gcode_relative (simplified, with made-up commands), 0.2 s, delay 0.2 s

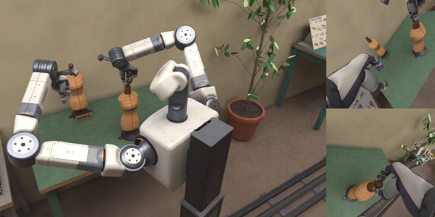R 523 -138 1143, 0 0 -100, 42 -91 0, 30, tips 14 24 124, 24 69 126, 6 69 125, -10 41 62, -21 39 56. L 540 199 1203, 0 0 -100, -77 64 0, 41, tips 15 -19 124, 24 -75 126, 7 -75 125, -10 -41 66, -21 -39 60. Base. Camera -481 627 1889, 56 -58 -59, -71 -70 1

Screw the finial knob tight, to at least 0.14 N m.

T1 G91 G1 X0.0 Y0.0 Z0.0 A0.0 B0.0 C0.0 S11.8
T1 M100 (thumb) 0.5 9.4 0.0
T1 M100 (index) 0.0 -4.3 -0.1
T1 M100 (middle) 1.0 -9.2 0.1
